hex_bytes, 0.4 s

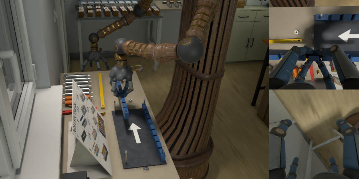R -286 1097 2116, 0 100 0, 44 0 -90, 195, tips 0 -110 179, 109 0 179, 0 109 179, -109 0 179. L -48 852 1376, 0 100 0, 82 0 -57, 23, tips 0 24 177, 21 3 177, -5 -19 177, -20 -4 177. Base. Camera 1753, 2 51 86, 100 -3 0

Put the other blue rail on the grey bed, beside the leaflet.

800800800800800800000800800800800800800800800800800800800452AC279F7EB8097E9F4C7F37F28067FF7DF8018237F980380481C7FE800800800
